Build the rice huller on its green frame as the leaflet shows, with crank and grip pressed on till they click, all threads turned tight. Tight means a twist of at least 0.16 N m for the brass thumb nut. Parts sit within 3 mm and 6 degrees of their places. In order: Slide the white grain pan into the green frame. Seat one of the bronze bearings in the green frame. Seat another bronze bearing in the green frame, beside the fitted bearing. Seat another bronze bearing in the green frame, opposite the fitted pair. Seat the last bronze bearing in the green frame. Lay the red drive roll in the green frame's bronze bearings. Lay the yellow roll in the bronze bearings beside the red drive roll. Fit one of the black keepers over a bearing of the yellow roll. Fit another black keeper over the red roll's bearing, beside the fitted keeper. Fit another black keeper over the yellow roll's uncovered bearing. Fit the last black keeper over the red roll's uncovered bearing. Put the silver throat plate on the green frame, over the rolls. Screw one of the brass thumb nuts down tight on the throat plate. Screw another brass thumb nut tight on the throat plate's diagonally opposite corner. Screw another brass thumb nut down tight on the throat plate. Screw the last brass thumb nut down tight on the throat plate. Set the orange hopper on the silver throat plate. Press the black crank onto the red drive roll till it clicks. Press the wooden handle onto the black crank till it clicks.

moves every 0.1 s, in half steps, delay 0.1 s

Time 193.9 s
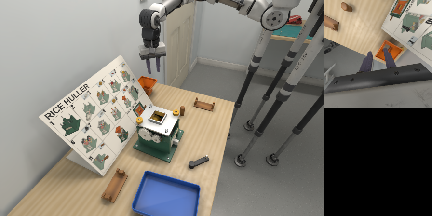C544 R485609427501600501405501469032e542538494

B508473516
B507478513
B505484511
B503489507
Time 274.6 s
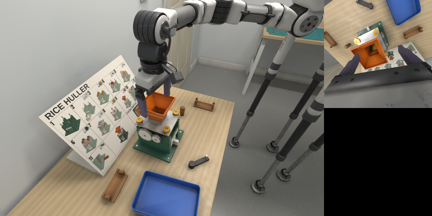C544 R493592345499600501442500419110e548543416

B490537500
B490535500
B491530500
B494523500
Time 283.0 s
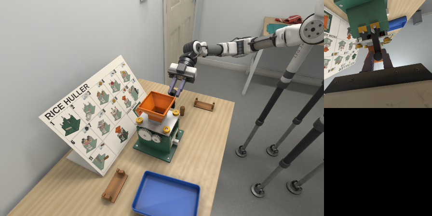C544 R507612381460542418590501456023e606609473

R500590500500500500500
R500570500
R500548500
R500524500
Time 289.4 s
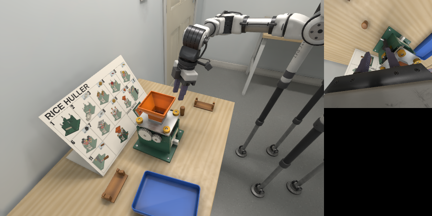C544 R513613386483598497521500402044e571569463

R517508519501572506500
R514524523505574519500e510518510
R512542525509574530500e507526503
R511564527517572540500e498518491
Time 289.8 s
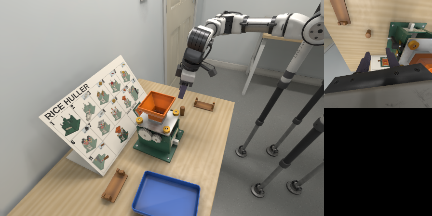C544 R517617391474596511463501407044e572572464

R511578527526570546500e477482473
R511582527532564545500e453452444
R512574525535556539500e442450420
R508552520529542528500e451462424
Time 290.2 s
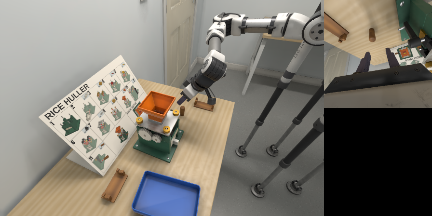C544 R519633397459579546426501433044e565566454

R506532513519526518500e467474439
R505514507511512508500e484486468
R504506503504504503500e494494489
hold
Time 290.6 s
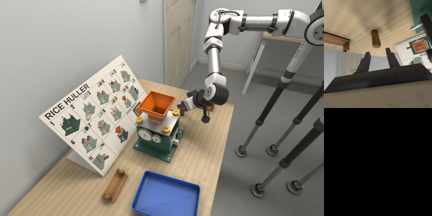C544 R520638399459570558418500443044e560562446

hold
hold
R498506500
R498516502
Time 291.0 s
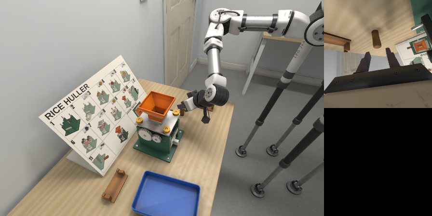C544 R520638399459570558418500443044e560562446

R498532502
R498546500
R498552500
R500548500
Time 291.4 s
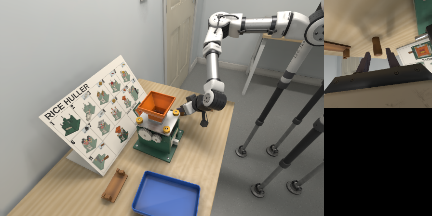C544 R519646399459570558418500443044e560567445

R500538500
R500524500
R500512500
hold
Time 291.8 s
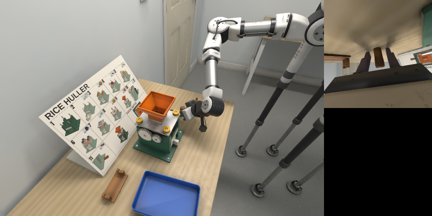C544 R520652399459570558418500442044e560570444

hold
R500500500500502498460
R500500500500502498460
R500502500500500500460
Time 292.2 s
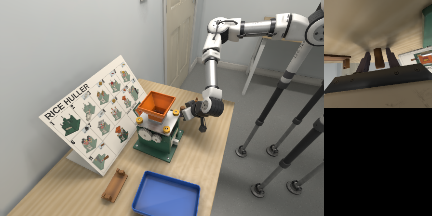C544 R519652399460571558418500443044e560570443

hold
R500500500500500500469
hold
hold
hold
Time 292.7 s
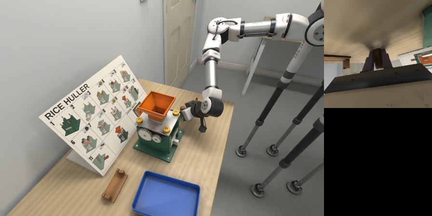C544 R519652399460571558418500443021e560571443

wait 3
R500490498496502497500
R500476498491506494500
R499454494478516488500
R498438489465528479500
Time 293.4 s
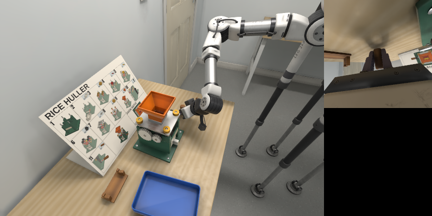C544 R520647398466576555415500447021e561569447

R495434485450538474500
R493440480436546472500
R493460474427550476500
R489478471426550482500
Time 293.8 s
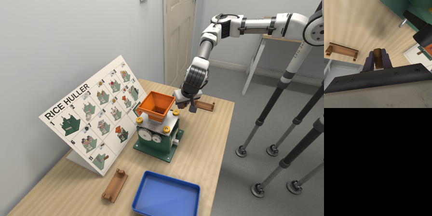C544 R518635393496599516402500481021e568571458

R485494471425550490500
R479496472423550496500
R477496471422550504500
R475496473425550510500
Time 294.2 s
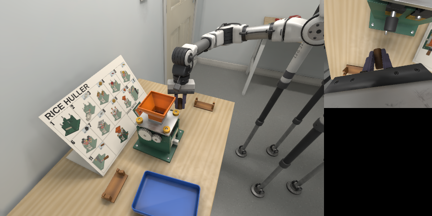C544 R515634388496595470401500512021e581588468

R476504477432546516500
R477518481444538516500
R484538487461528513500
R489554492476516510500
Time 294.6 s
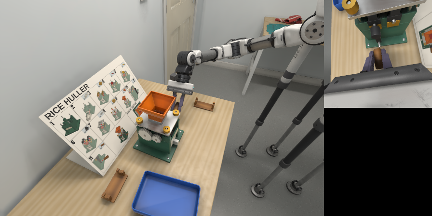C544 R510638384474575438408501539021e599609469

R495550495489508506500
R500538500
R502520500
hold
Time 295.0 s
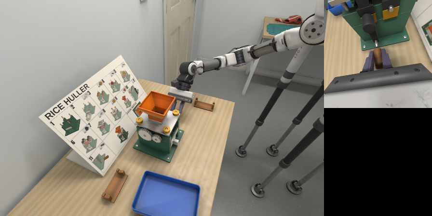C544 R509646384470570436409500542021e604615467

hold
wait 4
R498500498
R497500493
R494500487
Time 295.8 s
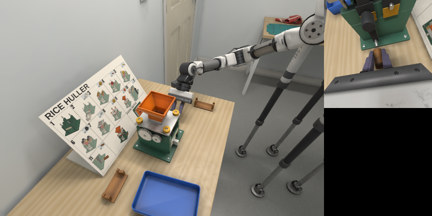C544 R509646383470571436409500542021e603615467

R491500482
R490500478
R490502476
R490502476
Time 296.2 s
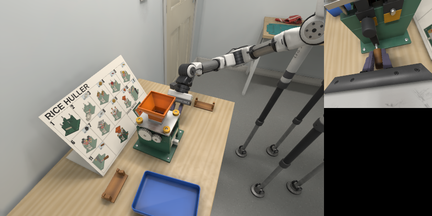C544 R507646379470571436409500542021e600615465

R490500478
R492500480
R493500482
R493500482
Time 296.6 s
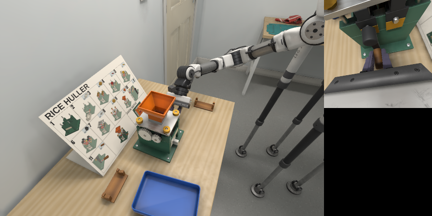C544 R506646376470571436409500542021e598614463

R493500480
hold
hold
R497498483
